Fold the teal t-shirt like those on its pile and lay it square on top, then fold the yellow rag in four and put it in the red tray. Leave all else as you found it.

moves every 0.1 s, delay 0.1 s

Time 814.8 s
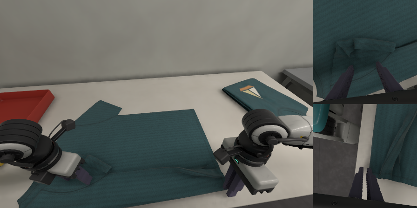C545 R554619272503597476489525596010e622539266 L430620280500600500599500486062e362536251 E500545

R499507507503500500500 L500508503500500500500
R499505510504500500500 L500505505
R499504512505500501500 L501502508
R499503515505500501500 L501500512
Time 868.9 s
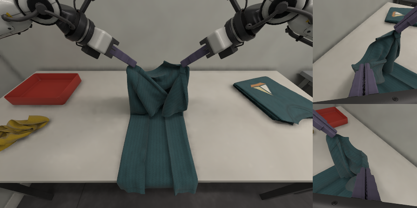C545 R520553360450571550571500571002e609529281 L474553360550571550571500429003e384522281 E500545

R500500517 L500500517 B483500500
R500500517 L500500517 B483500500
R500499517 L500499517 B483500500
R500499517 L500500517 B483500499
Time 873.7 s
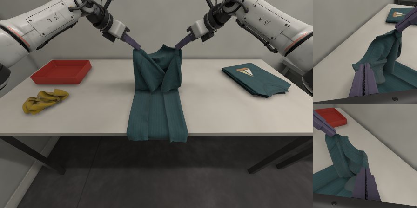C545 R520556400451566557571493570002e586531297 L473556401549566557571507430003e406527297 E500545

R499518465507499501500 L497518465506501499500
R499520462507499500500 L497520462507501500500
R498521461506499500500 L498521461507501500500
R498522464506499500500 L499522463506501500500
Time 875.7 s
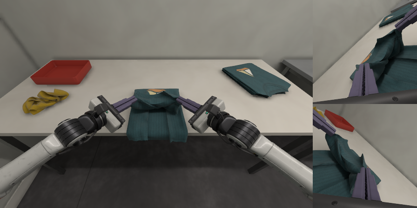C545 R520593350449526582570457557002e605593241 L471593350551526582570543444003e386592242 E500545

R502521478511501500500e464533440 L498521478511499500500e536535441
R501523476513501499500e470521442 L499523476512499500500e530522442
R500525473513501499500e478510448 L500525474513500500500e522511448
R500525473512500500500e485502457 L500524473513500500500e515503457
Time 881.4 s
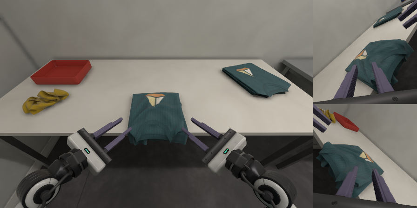C545 R526596321450529582571460558040e572606198 L465596321550529582571541442040e417605198 E500545

hold
hold
hold
R498503504496500500494 L502503505496500500494
R496505510492500500487 L504505511492500500487
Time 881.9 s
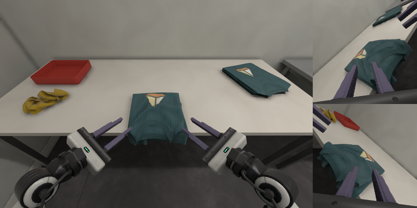C545 R525597322450531581571461559040e572607200 L466597322550531581571539441040e417606200 E500545

R493507520491500500500 L506507520491500500500
R490508526491500500493 L508509526491500500481
R488510531491500500500 L509510531491500500500
R488512534491500500494 L510512533491500500494
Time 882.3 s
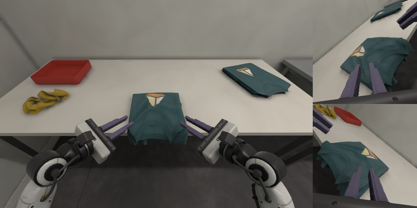C545 R522600331450540577571468563021e567611218 L469600331550540577571532437021e422611218 E500545

R488513533490500500500 L509513533491500500500e514503545
R489513530490500500495 L509513530491500501494e513500541
R492513524491500499500 L507513524491500500500
R494514517492500499500 L505514517491500500500
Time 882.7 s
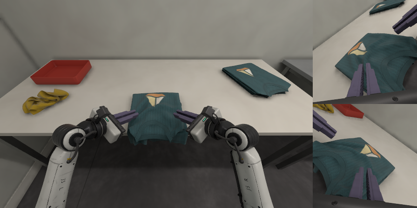C545 R517606345450551570571478567009e562611237 L473606344550551570571523433008e426611236 E500545

R496515511495500500500 L503515511
R498516507 L502516507
R499518504e497501494 L501518504500499500500
R500518503e496501493 L500518504
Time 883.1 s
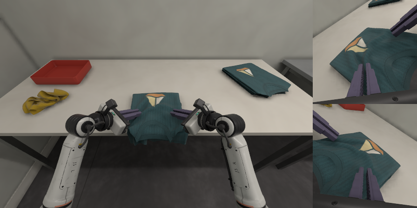C545 R515612349450556566570482569009e561611239 L474613349550555567571518432008e427611239 E500545

R500515503 L500515503500500500500
R500511502 L500510501
R500506499 L500505498
R500501495500500500497 L500502496
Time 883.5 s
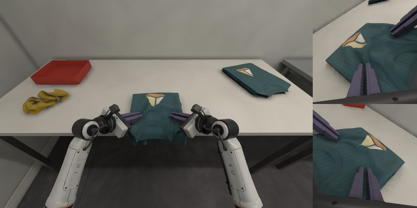C545 R515618350450555567571482568009e561611237 L474618350550555567571518432008e427611237 E500545

R500500492 L500501493
R500501489 L500500489
R500501487 L500500487
R500500487 L500500487
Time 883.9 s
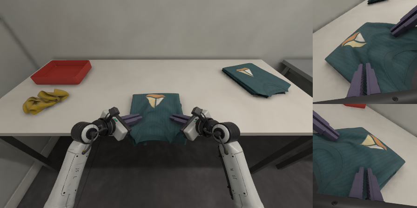C545 R515618346450555567571482568002e561612233 L474619346550555567571518432008e426612233 E500545

R500500489500500500507 L500500488
R500500491 L500500491
R500501494 L500501495
Le504501498
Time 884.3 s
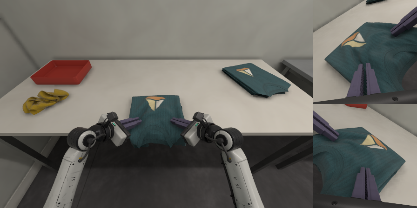C545 R515618342450555567571482568002e562612229 L474619342550555567571518432008e426612229 E500545

L500500500
hold
R500500500
L500500500
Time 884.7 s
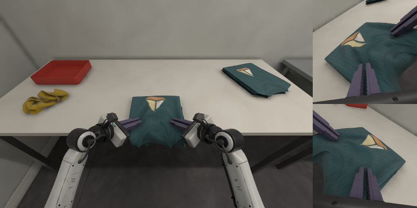C545 R515618342450555567571481568008e562612229 L474618342550555567571518432008e427612229 E500545

hold
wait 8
R501495499 L499495499
R503488498 L497488498
R505481497 L495481497
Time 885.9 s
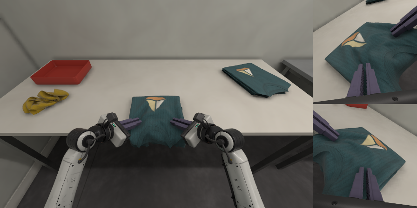C545 R515617341450555567571482568008e562612230 L474617341550555567571518432008e427612230 E500545

R506477496 L494477496
R507479494e501499506 L493480494
R508485494501500499509 L492485493501501501509
R509491494506497497500 L491491494506503503500
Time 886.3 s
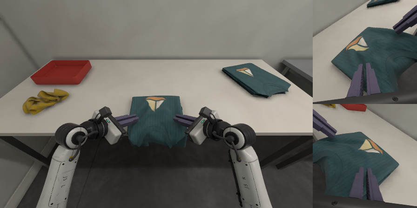C545 R518608339450555567571481568008e563612232 L471608339550555567571518432008e424611232 E500545

R511496493511494495517 L490496493511505505518
R512498490514493493500 L488498491514506506500
R513499489514494493509 L486498489515507507527
R515498487514494493500 L484499487514507507500e477492469
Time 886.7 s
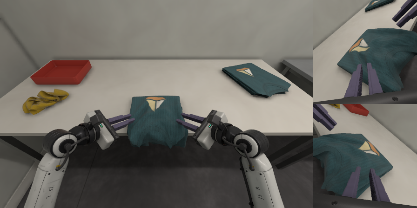C545 R523606335449548571563464569034e573611222 L466606335551548572563536431034e415610221 E500545

R516498486514493493509 L484499486514507507509
R517498486514493494500 L484498486515506507500
R517498486514493494509 L483498486515506506508
R517498486515494493500 L483498486514507506500
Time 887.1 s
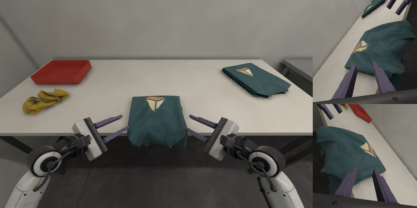C545 R530605329446538575551444565052e586604209 L459605329554537576551557436052e403603207 E500545

R516498486515494493509 L484498486514507507509
R514499487514493493500e534473481 L485498487514507507500
R514498489514493493508e535471487 L487498489514507507509
R512498491514493493500e533471493 L488499492514506507500
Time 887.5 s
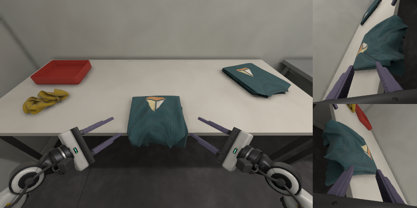C545 R537604323441527576538426555070e601593200 L452604323559527576538574445069e388591200 E500545

R510500493514494493508 L489500494514506507508
R509503495514494493500 L491502495514506506500
R508506497514494494508 L493505496514506506508
R506510497514493494500 L494510496514507506500
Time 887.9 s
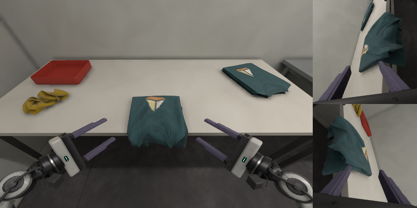C545 R542605321437517575525412541086e602590197 L447605321563517576526587459086e390591196 E500545

R506515497514493493508 L494515497514507507508
R506519497513494493500 L495519497514506507500
R505519497513494494508 L495520497514506507508e526518506
R504517498512495494500e458524509 L495517498512505506500e541524511
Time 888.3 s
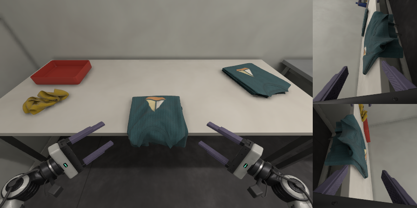C545 R545612319431508572513404524102e590599197 L445612319569508572513596476102e403599196 E500545

R504511500511496494500e429533518 L496512500510504505500e567532520
R500510498506497496500e425528524 L499510499506503503500e573528526
R498508498501498499500e457513517 L502507499e543513518
Le513503506
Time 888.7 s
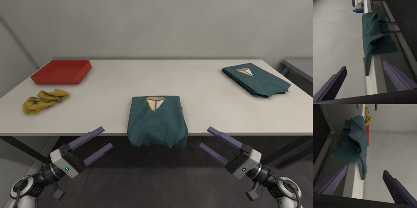C545 R546617318427503568507401511102e564609204 L444617318573502569507599489102e428609205 E500545

hold
L500500500
R500501500500500498506 L500501500499501502506
R500503501499499495500 L501503500499502505500
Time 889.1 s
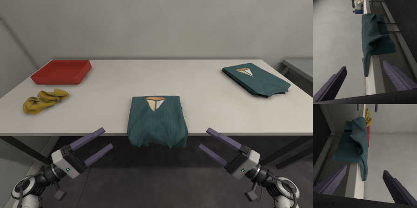C545 R545617318427504568506401512102e564609204 L444617318573504568506599488102e427609205 E500545

R500505501498498493512 L503505501499503507512
R500506502498497492500 L506507502498503508500
R500507504498497492506 L507507503498503508506
R500507505499497492500 L507506504499503508500
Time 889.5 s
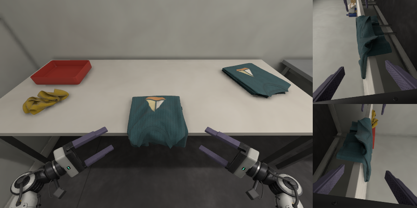C545 R545620319425513565495401514120e569609205 L446620319575513565495599486120e424609206 E500545

R498505506499497493500 L509505506499502507500
R494502509 L513503509
R488501513 L517501512
R482500518 L521500517
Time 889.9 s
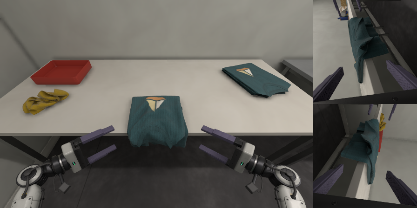C545 R543621323425520563487402515120e571609210 L451622322575520563487598485120e424610209 E500545

R476500521 L524500521e512505517
R472500523 L526500522e514505519
R471500523 L527500522e512504519
R473500522 L525500521e511503518
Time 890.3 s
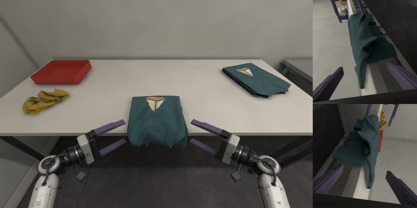C545 R533621332425520563487402515120e566611217 L461622331575519563487598485120e429612217 E500545

R477500518 L520500517e509502515
R483501512 L514500512e507501511
R490500508 L509500507
R496500504 L504500503
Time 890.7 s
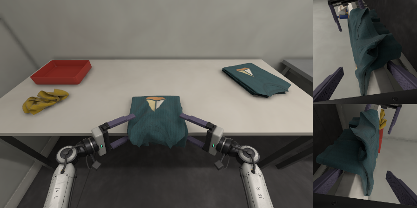C545 R523622339425520563487402515120e563612223 L469622338575519563487598485120e432612222 E500545

R499500501 L501500501
hold
hold
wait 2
R500500497 L500499498
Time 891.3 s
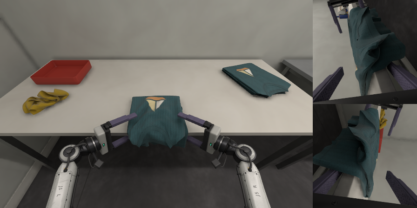C545 R523621339425520563487402515120e563612223 L470622339575520563487598485120e432612222 E500545

R499499495 L501499495
R498498493e494500493 L502498492
R496497490 L502497490
R496497489 L502497489
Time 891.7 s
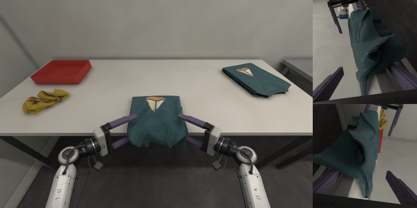C545 R522621336425520563487402515120e561612220 L470621335575520563487598485120e433612219 E500545

R496497489 L503497489
R496498488 L504498489
R495497488 L503497488
R495497488 L503497487
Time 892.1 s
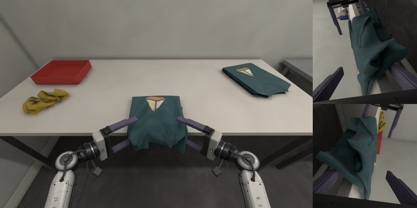C545 R520620331425520563487402515120e560612214 L472620330575520563487598485120e433612214 E500545

R495497488 L504497488
R495498489 L504498490
R495499492500500500484 L503499492500500500484e505499493
R496499495 L503499495e505499496
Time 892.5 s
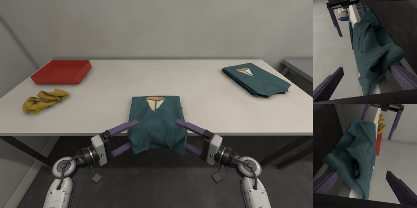C545 R518619327425520563487402515120e559611210 L473619326575520563487598485120e435611209 E500545

R497499498500500500468 L503500497500501500468e503499498
R497500499 L503500498e501499499
R497501499500500500465 L502500499500500500460
R497500498 L502500499500500500479
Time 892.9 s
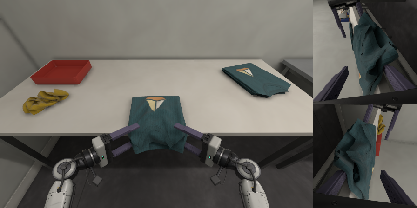C545 R516619326425520563487402515072e558611209 L475619325575520563487598485071e436611208 E500545

hold
R499500500
hold
R500500500500500500484 L500500500500500500485
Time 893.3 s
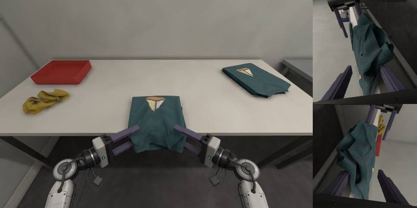C545 R516619325425520563487402515062e558611208 L475619325575520563487598485061e436611208 E500545

L501500500
R499500500
hold
R500500500
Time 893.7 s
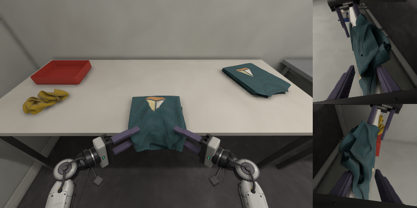C545 R516619325425520563487402515056e558611208 L475619325575520563487598485057e436611208 E500545

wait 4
R500501500500500500486 L500501500500500500486
R500502500500500500472 L500502500500500500472
R500504500 L500504500
R500505500500500500460 L500505499500500500461
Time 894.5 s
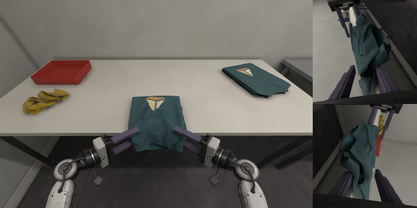C545 R516620325425520563487402515051e558611208 L475620325575520563487598485031e436611208 E500545

R500505500500500500464 L500505499
R500504500500500500490 L500505500500500500493
R500504500500500500493 L500504501500500500493
R500503500500500500493 L500502501500500500495
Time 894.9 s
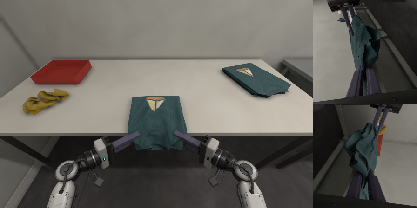C545 R516622325425520563487402515019e558611208 L475622325575520563487598485009e436611208 E500545

R500501500500500500491 L500501500500500500495
R500500500500500500491 L500501500500500500495
R500500500500500500492
R500500500500500500495 L500500500
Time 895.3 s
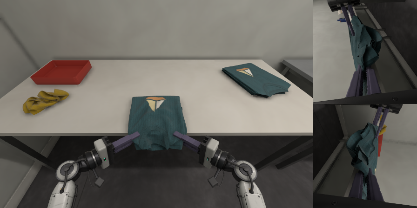C545 R516622325425520563487402515011e558611208 L475622325575520563487598485008e436611208 E500545

R500500500500500500494
R500500500500500500494
hold
hold
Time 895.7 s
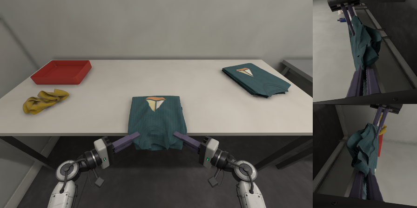C545 R516622325425520563487402515008e558611208 L475622325575520563487598485008e436611208 E500545

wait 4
R500497501497500500500e498501504 L500497501497500500500
R500494503493500500500 L500493502493500500500
R500488505491500500500 L499488504491500500500
R501483506492500500500 L499483506491499500500
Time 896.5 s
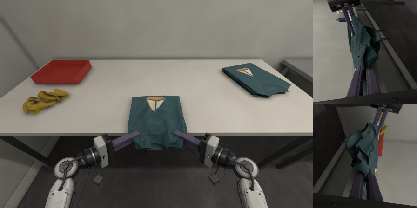C545 R516619326425525561487404524008e558611211 L475619326575525561487596476008e434611210 E500545

R501477508492500500500 L499477508492500500500e496503519
R500473509492500500500 L499473510492500500500e495503525
R500470510492500500500 L499471511492500500500e493503530
R501468511492500501500 L500469511492500500500e493502534
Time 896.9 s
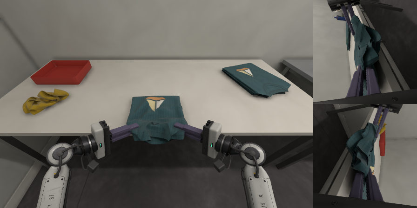C545 R516608330425533558487407535008e562612221 L475608330575532557487593464008e431612221 E500545

R501467511491500501500 L500467511491500500500e492499538
R501468512491500500500 L499467511491500500500e492496541
R501469511492500500500 L499469511492500500500e493494541
R501470510492500500500 L500471511492500500500e494492541
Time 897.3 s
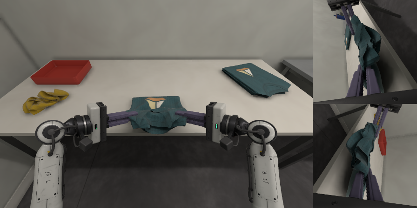C545 R517594335425539553487413547008e565611239 L474594334575540553487587453008e428611238 E500545

R500471511492500500500 L500471511492500500500e494490541
R500472512492500500500 L499472512492500500500e495487541
R500472512493500500500 L499472512492500500500e496485540
R500472513493500500500 L500472513492500500500e497482540
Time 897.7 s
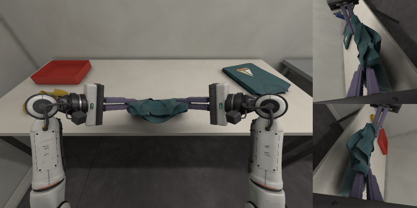C545 R517581340425546548487419557008e567605257 L474581340575546548487581443008e426605256 E500545

R500471513493500500500 L501471513493500500500e493479538
R500471513492500500500e508476537 L500471513493500500500e482476535
R500471511492501500500e519473532 L499472511493500500500e474473531
R500472510493501501500e525472527 L500473510493499499500e479472528
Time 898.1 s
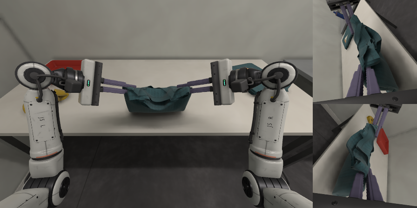C545 R517568346425551542487426566008e571595273 L474569345575551542487574434008e419595272 E500545

R501474507493500501500e522472523 L500474507493499499500e485473525
R501476504494500501500e518473521 L500475504493500500500e486473522
R500476502495500500500e516475516 L500476502495500500500e485474518
R500476501497500500500e514476514 L500476501497500500500e484476514
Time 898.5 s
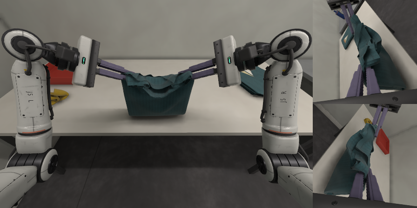C545 R517557348425555538487433573008e580583282 L474557347575555538487567427008e412583282 E500545

R500475500498500500500e509478513 L500476500497500499500e485476512
R500476500498500501500e509478512 L500476500e487476511
R500478500497500500500e510478510 L500478500498500500500e492479510
R500481500498500500500e507481509 L500481500498500500500e493480509
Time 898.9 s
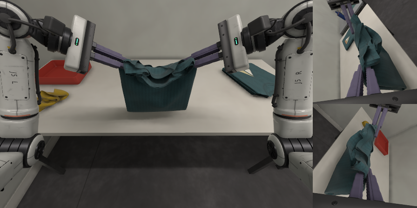C545 R517547348425556536487435575008e584573287 L474547348575556536487565425008e407573286 E500545

R500486500498500500500e505486506 L500486500497500500500e492484506
R500492499498500501500e505489503 L499491499e493488503
R500495500498500501500 Le496494501
R500498500499500500500 L500499500499500500500
